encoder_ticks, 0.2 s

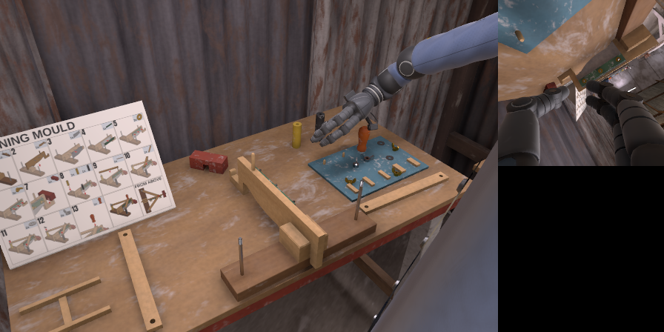R joints 81 65 -117 73 -17 66 -10, 773 -485 955, 9 91 -41, -77 32 55, 29, tips 0 -33 177, 15 18 178, -15 20 179. Torso joints 833. Base. Camera 58 247 1593, 67 -45 -59, -58 -82 -3
2972,2787,718,2882,1857,2793,1935,29,0,-33,177,15,18,178,-15,20,179,833,0,0,2048

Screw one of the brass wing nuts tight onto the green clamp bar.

2996,2789,700,2883,1821,2782,1951,15,0,-21,177,15,16,178,-15,15,179,833,0,0,2048
